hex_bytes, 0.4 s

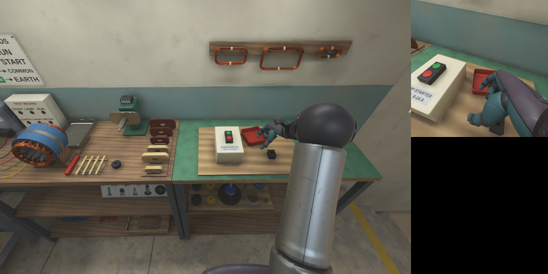R 261 620 624, -49 87 -1, -2 0 100, 40, tips 15 9 125, 15 83 126, 6 44 74, -10 41 66, -21 39 59. Camera 730, 0 69 72, 100 0 0

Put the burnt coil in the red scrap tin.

53076979A8047768019737FA7D38007FC84A8018008018128007FA8107FE800812
